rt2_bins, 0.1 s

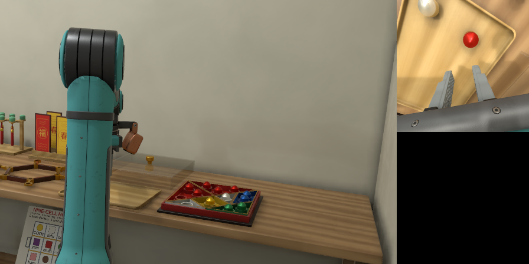R 518 384 63, 0 -1 -100, 53 85 -1, 31. Camera -536 -620 468, 83 53 -18, 54 -84 7

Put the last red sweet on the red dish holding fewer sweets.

0 125 134 127 128 128 128 182
